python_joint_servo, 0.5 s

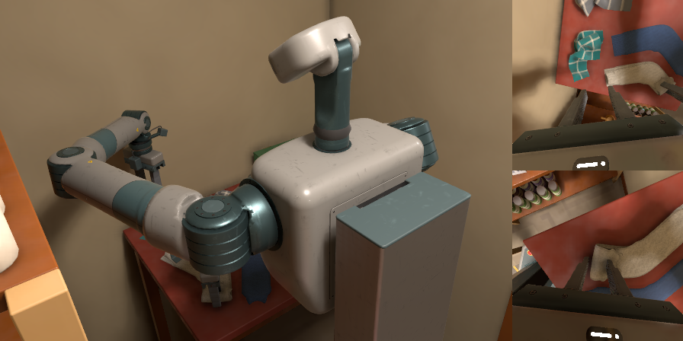R joints 64 -2 -102 102 -123 92 49, 406 119 19, 11 -7 -99, 85 -51 13, 42. L joints 89 22 -95 71 -89 84 -19, 730 144 211, 0 0 -100, -93 -37 0, 52. Torso joints 795. Base. Camera -480 497 980, 74 -45 -50, -56 -83 -7
right.servo_j([1.112, -0.035, -1.774, 1.786, -2.146, 1.600, 0.861])
right.gripper.move(0.042)
left.servo_j([1.562, 0.393, -1.664, 1.241, -1.550, 1.471, -0.340])
left.gripper.move(0.052)
torso.move(0.795)
base.move(0.000, 0.000, 0.000)

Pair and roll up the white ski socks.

right.servo_j([1.116, -0.013, -1.763, 1.773, -2.130, 1.580, 0.825])
right.gripper.move(0.028)
left.servo_j([1.562, 0.392, -1.664, 1.240, -1.550, 1.471, -0.341])
